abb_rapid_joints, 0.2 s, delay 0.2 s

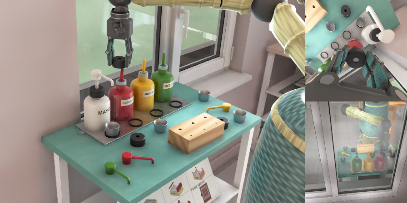R joints 118 13 73 74 -62 -88 -80, 826 75 241, 1 0 -100, 69 72 0, 48. Torso joints 452. Camera -298 719 751, 72 -51 -46, -56 -83 5
MoveAbsJ [117.6,13.2,72.9,74.0,-61.9,-88.3,-79.8], vmax, fine, tool0;
g_MoveTo 47.8;
Set_torso [452.3];

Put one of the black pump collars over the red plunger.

MoveAbsJ [117.3,13.6,72.5,73.8,-62.1,-88.0,-80.5], vmax, fine, tool0;
g_MoveTo 42.0;
